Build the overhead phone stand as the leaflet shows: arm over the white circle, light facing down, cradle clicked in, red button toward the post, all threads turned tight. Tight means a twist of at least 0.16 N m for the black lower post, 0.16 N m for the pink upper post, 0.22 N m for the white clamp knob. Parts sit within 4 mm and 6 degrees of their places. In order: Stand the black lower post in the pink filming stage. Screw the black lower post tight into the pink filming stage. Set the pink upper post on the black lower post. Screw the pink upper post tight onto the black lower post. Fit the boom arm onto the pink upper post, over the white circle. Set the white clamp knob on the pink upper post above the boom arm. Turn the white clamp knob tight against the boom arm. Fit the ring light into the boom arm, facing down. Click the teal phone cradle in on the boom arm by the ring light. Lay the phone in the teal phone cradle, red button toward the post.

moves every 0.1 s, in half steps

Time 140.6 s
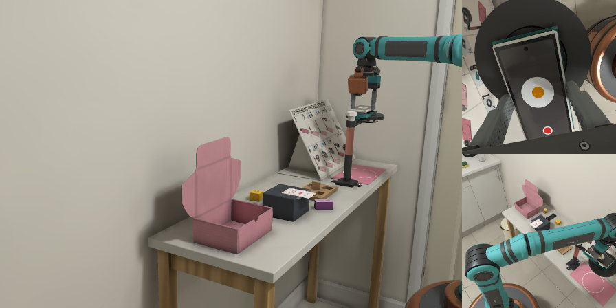C514 R630572734500600500585500448066

R498508497
R498514497
R501516497
R501514497
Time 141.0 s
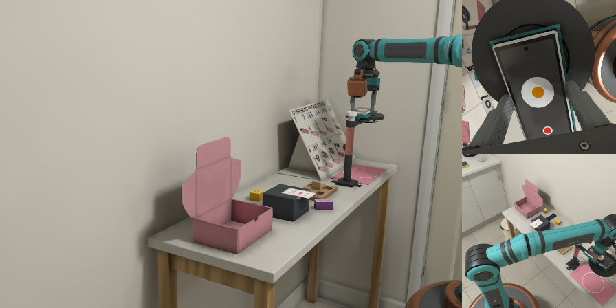C514 R630575734500600500585500448066

R502512499
R502508499
hold
hold
hold
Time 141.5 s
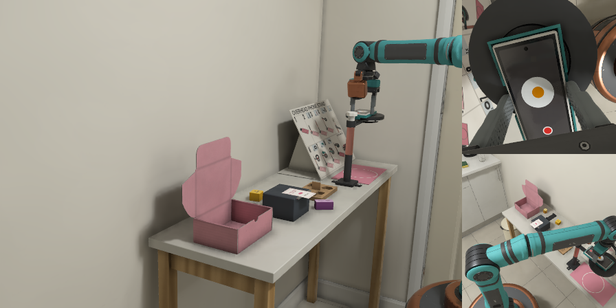C514 R630576734500600500585500448066

R501502497500500500516
hold
hold
hold
R502490499
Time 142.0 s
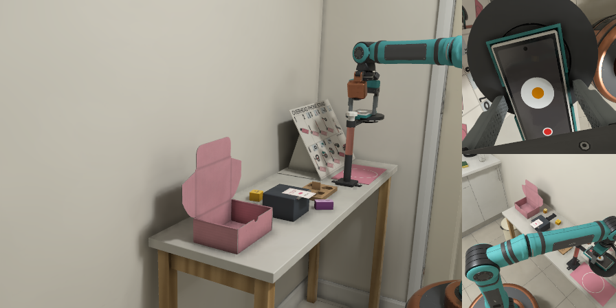C514 R630577734500600499585500448082

R502478499
R505452497
R510422494
R521398488
